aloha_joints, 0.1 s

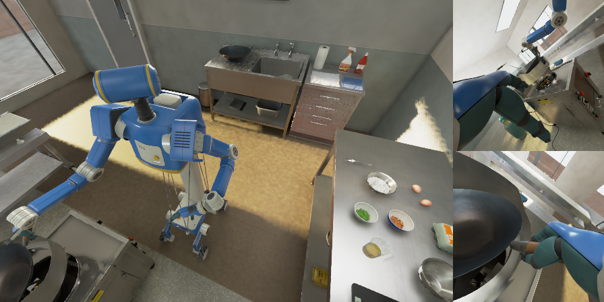R joints 31 27 -1 78 -6 -97 87, 645 -425 773, 18 8 -98, 9 -99 -7, 0, tips 15 44 122, 21 50 125, 4 46 121. L joints -41 21 15 134 88 -63 -68, 296 225 770, 30 -36 -88, -57 67 -47, 96, tips 15 12 123, 21 -106 124, 4 -106 125. Torso joints 732. Base. Camera 551 602 1724, -61 -26 -75, -37 93 -2
[-0.718, 0.368, 0.255, 2.341, 1.527, -1.096, -1.184, 1.00, 0.015, 0.012, 0.123, 0.021, -0.106, 0.124, 0.004, -0.106, 0.125, 0.548, 0.473, -0.025, 1.358, -0.100, -1.689, 1.511, 0.00, 0.015, 0.044, 0.122, 0.021, 0.050, 0.125, 0.004, 0.046, 0.121, 0.732, 0.000, 0.000, 0.000]

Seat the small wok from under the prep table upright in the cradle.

[-0.724, 0.367, 0.259, 2.342, 1.534, -1.097, -1.192, 1.00, 0.015, 0.012, 0.123, 0.021, -0.106, 0.124, 0.004, -0.106, 0.125, 0.543, 0.457, -0.028, 1.325, -0.118, -1.612, 1.545, 0.00, 0.026, 0.071, 0.108, 0.018, 0.019, 0.105, 0.005, 0.042, 0.118, 0.732, 0.000, 0.000, 0.000]
